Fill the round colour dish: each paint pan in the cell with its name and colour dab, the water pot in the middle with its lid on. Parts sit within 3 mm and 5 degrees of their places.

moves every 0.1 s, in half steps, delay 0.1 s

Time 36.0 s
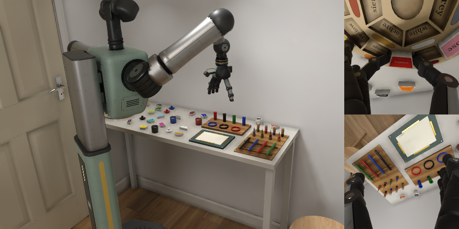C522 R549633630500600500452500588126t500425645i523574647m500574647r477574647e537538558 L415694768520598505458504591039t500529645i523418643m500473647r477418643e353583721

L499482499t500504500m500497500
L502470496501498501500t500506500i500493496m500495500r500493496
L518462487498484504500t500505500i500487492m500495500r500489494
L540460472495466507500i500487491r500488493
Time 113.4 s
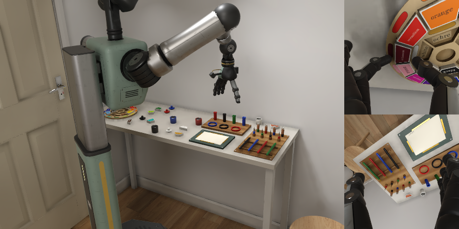C522 R554632621500600500452500588126t500425645i523574647m500574647r477574647e541534551 L411688775485598515438503421038t500529645i523410639m500474647r477406636e369577731

L552454436501558499500i500489492r500493494
Re501500504 L572472416501576501500i500492494r500492494e489500494
L581488407501584501500r500494495
L586496405500586500500
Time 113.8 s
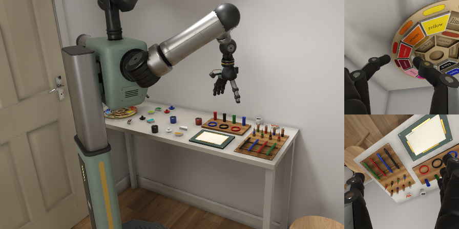C522 R554632621500600500452500588126t500425645i523574647m500574647r477574647e541534551 L426681759496598521407504464038t500528645i523399630m500473647r477400631e365576729

L582502403500582500500i500499499r500498498
L587500402499584499500
L584498405499584499500r500499499
L582498406499584499500
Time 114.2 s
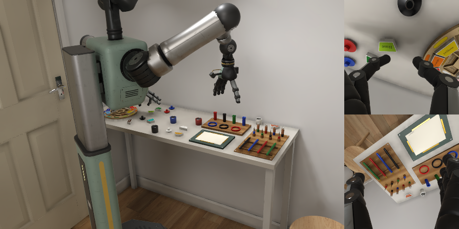C522 R554632621500600500452500588126t500425645i523574647m500574647r477574647e541534552 L445681739509598519403504526038t500528645i523398629m500473647r477398630e371578732

L584500405499584499500
L586500405499584499500
L585500406499582499500
L585500406499582499500e588524520
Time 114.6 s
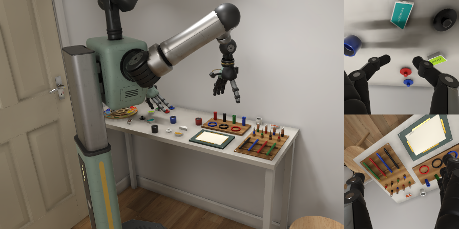C522 R554632621500600500452500588126t500425645i523574647m500574647r477574647e541534552 L464682719519598509438505578038t500528645i523398629m500473647r477398629e385584737

L588498404499586499500e604522516
L588498404500586500500
L585502406499584501500
L586508405497584500500
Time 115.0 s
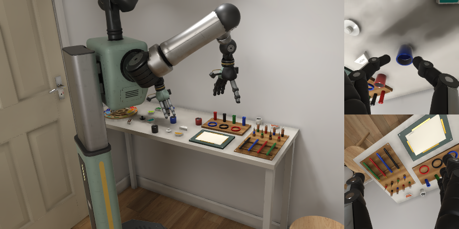C522 R554632621500600500452500588126t500425645i523574647m500574647r477574647e541534551 L483682698520598495498506600038t500528645i523398629m500473647r477398629e409589739

L582524409499582499500
L573538417499580499500e619526473
L555534439499564499500
L536522462499542499500
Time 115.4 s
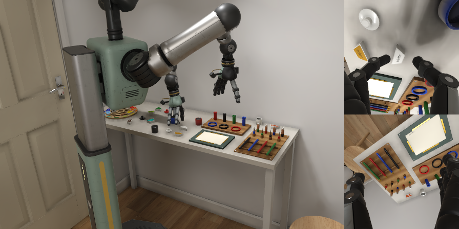C522 R555632621500600500452500588126t500425645i523574647m500574647r477574647e541534551 L499689681514598483552507585038t500528645i523398629m500473647r477398629e433595735

L512510481500520500500
L500502494
hold
hold
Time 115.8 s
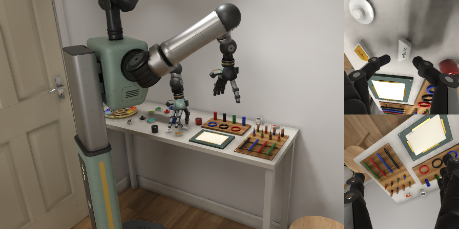C522 R554632621500600500452500588126t500425645i523574647m500574647r477574647e541534551 L501690679512598482560507580038t500528645i523398629m500473647r477398629e436596734

hold
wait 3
L499500499
hold
hold
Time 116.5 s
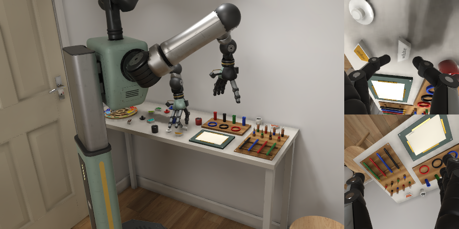C522 R554632621500600500452500588126t500425645i523574647m500574647r477574647e541534551 L501691679512598482559507580038t500528645i523398629m500473647r477398629e436596734

hold
L500514503t500497500m500504500
L501528504t500495500m500505500
L499526501497500500500m500505500
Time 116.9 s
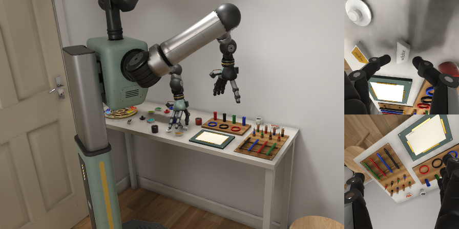C522 R554632621500600500452500588126t500425645i523574647m500574647r477574647e541534551 L501694679512598482559508580033t500526645i523398629m500476647r477398629e436597733

L499514499t500495500m500505500
Lt500495500m500505500
L499500499t500496500m500505500
Lt500496500m500505500
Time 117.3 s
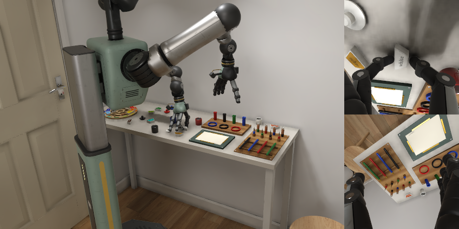C522 R554632621500600500452500588126t500425645i523574647m500574647r477574647e541534551 L501696679512597481559508580023t500521645i523398629m500481647r477398629e436598733

L499500499t500496500m500505500
Lt500499500m500502499
L497498497t500497499i500503502m500507497r500503502
L497486497t500496498i500506505m500508496r500506505
L496470501500498500500t500494498i500506505m500509497r500506505
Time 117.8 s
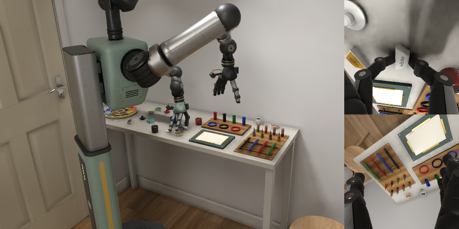C522 R554632621500600500452500588126t500425645i523574647m500574647r477574647e541534551 L501695679512597481559508580020t500520645i523399631m500483646r477399631e436598733

L485452513500484500500t500496499i500506505m500505499r500506505
L466442528501464501500i500506505m500504499r500506505
L438446551500440500500i500506504r500506504
L418460570500424500500t500497499i500504502r500503502
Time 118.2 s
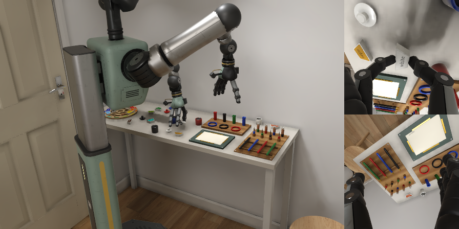C522 R555632621500600500452500588126t500425645i523574647m500574647r477574647e541534551 L496685684515598484543508590019t500520645i523406636m500483646r477406636e424593737

L407474582500418500500i500501501
L406486583500416500500t500496499i500501501m500506498r500502501
L407494582500416500500t500495499i500503502m500507498r500503502
L409498581501416501500i500502501m500508498r500504502
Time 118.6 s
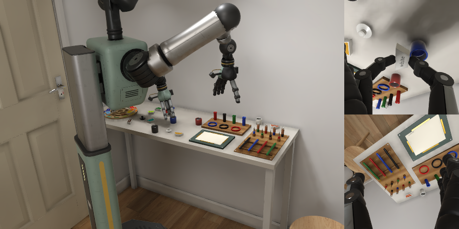C522 R554632621500600500452500588126t500425645i523574647m500574647r477574647e541534551 L476681702522597496482508598019t500520645i523409638m500483646r477410639e395587739

L406500583501416501500t500495498i500503501r500505503
L409498581501416501500i500504502r500505503
L407498582501416501500i500505503m500508497r500504502
L407498582500416500500i500505503
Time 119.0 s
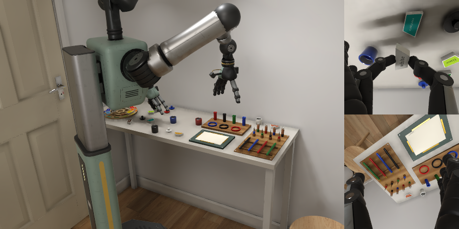C522 R554632621500600500452500588126t500425645i523574647m500574647r477574647e541534551 L456681720519598510427507568019t500520645i523413641m500483647r477415642e375580733

L409498581500416500500
L407498582501414501500e447480472
L408496584501416501500e456488475
L408498584500416500500
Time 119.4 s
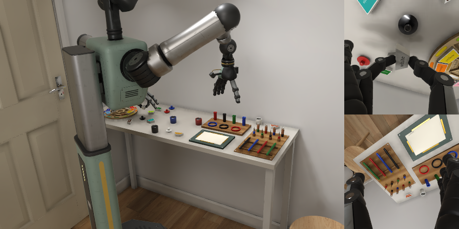C522 R554632621500600500452500588126t500425645i523574647m500574647r477574647e541534551 L436681739509598520401507510019t500520645i523417643m500484647r477417642e362575727

L409502581500416500500r500501501
L411508581501416501500t500495499m500506498
L417522578501418501500i500499500m500507498r500500501
L423534570501422501500
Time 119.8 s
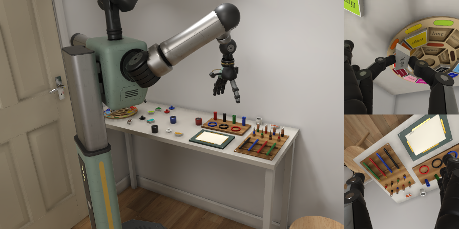C522 R554632621500600500452500588126t500425645i523574647m500574647r477574647e541534552 L416682758495598521414506449019t500520645i523417643m500484647r477417643e359573725

L441532551501438499500t500494498i500501500
L463522531501458499500i500500499m500508497r500498499
L482510513501480501500t500495499m500507498r500497498
L494500503501494501500t500497499i500497498m500505498r500495497
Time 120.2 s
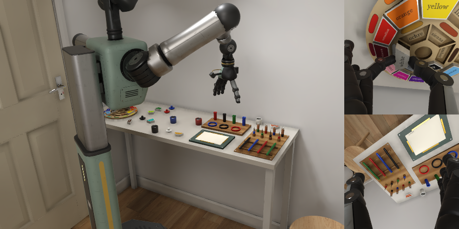C522 R554632621500600500452500588126t500425645i523574647m500574647r477574647e541534551 L405689768487598517442506419019t500520645i523418643m500483647r477416643e361575727

Li500495498r500495497
Li500495497r500496497
Li500495498r500496497
hold
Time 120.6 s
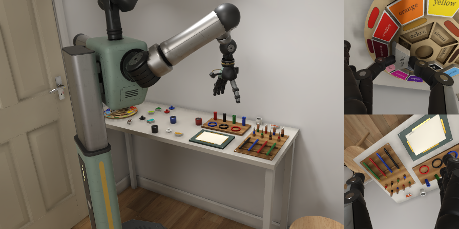C522 R554632621500600500452500588126t500425645i523574647m500574647r477574647e541534551 L404689768486597517443506418019t500520645i523413640m500483647r477411640e361575727

L497504497504500496500i500498499r500499499
L496514496513500491500i500498498
L495518494516500491500i500496497
L497512494i500499499
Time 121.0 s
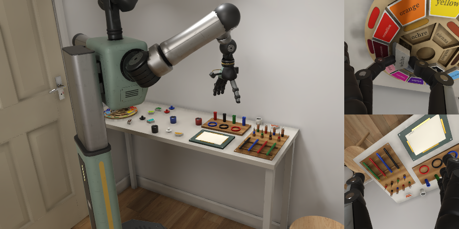C522 R554632621500600500452500588126t500425645i523574647m500574647r477574647e541534551 L404692768490597523443513419019t500520645i523409638m500483647r477410638e359573725

L499506496
L500504497496500501500
L500504500491500505500
L501506501487502509500i500501501m500507498
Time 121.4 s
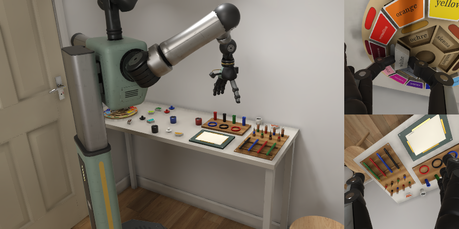C522 R554632621500600500452500588126t500425645i523574647m500574647r477574647e541534552 L404693767490597523443514419019t500519644i523409638m500482647r477410638e360574726

L503504500488500508500i500502501m500508498r500501501
Lt500497499i500504502m500509497r500503502
L500502497499500501500t500496499m500510497r500505503
Li500505503
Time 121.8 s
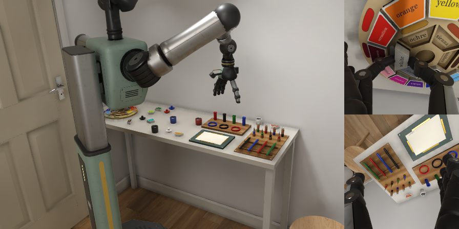C522 R554632621500600500452500588126t500425645i523574647m500574647r477574647e541534552 L404693768486597517443506418019t500519644i523412640m500483647r477411639e363576728

Lm500509497r500504502
Li500504502r500504502
hold
hold
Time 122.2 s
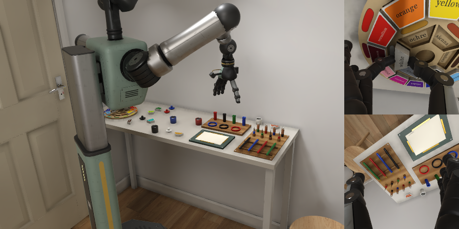C522 R554632621500600500452500588126t500425645i523574647m500574647r477574647e541534552 L404693768485597517443505418019t500519644i523417642m500483647r477417643e363576728

L499502499
hold
hold
hold
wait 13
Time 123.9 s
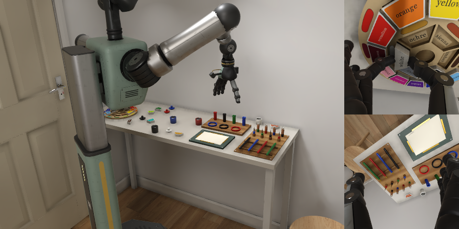C522 R554632621500600500452500588126t500425645i523574647m500574647r477574647e541534552 L404693768485597517443505418019t500519644i523417642m500483647r477417643e364576728

hold
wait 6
L499500499
L499500499503500497500
L499498496513500488500
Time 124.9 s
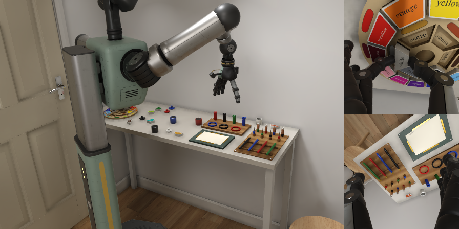C522 R554632621500600500452500588126t500425645i523574647m500574647r477574647e541534552 L404693768486597517443506418019t500519644i523417642m500483647r477417643e363575728

L496498493522500480500e452482468
L496502493516500482500
L499506496
L500508497499502501500
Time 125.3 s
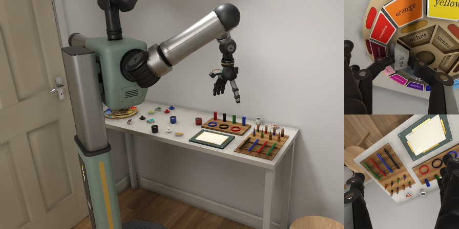C522 R554632621500600500452500588126t500425645i523574647m500574647r477574647e541534552 L404693767496596528444521420018t500518643i523417642m500482647r477417643e356573723

L501508499494502505500t500498500i500501501m500510496
L503508500490500507500
L503508500487500506500
L500508500491500505500
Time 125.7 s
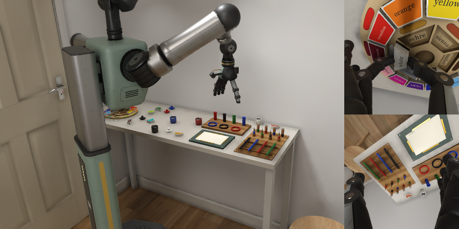C522 R554632621500600500452500588126t500425645i523574647m500574647r477574647e541534552 L404693767491597521443512419018t500518643i523418643m500482647r477417643e359574725

hold
hold
L499506499
hold
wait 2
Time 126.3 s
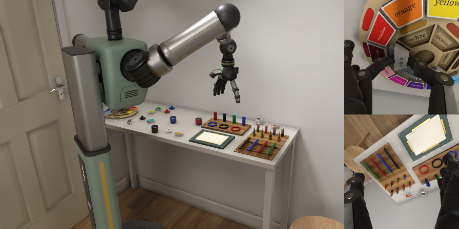C522 R554632621500600500452500588126t500425645i523574647m500574647r477574647e541534552 L404693767490598519443510419018t500518643i523418643m500482646r477417643e360575726

hold
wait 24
L497504497501500499500
L499504496513500494500
L497504494522500488500
